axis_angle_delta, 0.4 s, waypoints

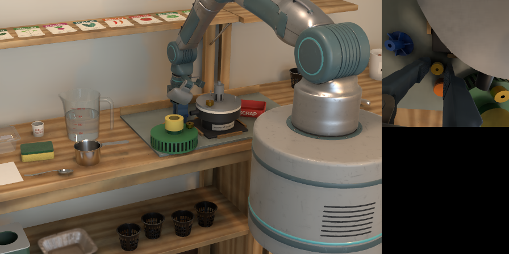R 653 249 23, 0 0 -100, -99 -10 0, 33. Base. Camera -1252 515 867, 90 -14 -41, -15 -99 2

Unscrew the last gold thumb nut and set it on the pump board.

position: -0.2 -0.3 11.1; rotation: 0.04 -0.03 -1.00 8.6
base: 0.0 0.0 0.0
